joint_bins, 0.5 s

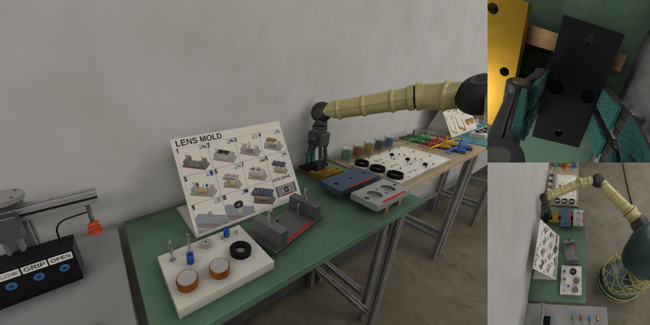R joints 121 41 42 70 -59 -75 -70, 897 -454 45, 0 0 -100, 100 -8 0, 56. Torso joints 508. Camera 264 410 475, 75 -54 -38, -59 -81 -2

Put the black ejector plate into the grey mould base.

151 133 130 168 124 125 152 99 127
